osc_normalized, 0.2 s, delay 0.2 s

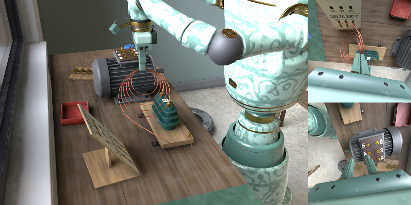R 446 -278 301, 0 -1 -100, 100 -1 0, 34. L 544 80 301, -1 0 -100, -13 -99 0, 1. Base. Camera 789 1015 716, -25 -83 -49, -96 29 0

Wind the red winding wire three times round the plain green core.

[0.000, 0.000, 0.000, 0.000, 0.000, 0.000, 0.38, -0.085, -0.260, -0.034, -0.011, 0.002, 0.146, 1.00, 0.000, 0.000, 0.000]
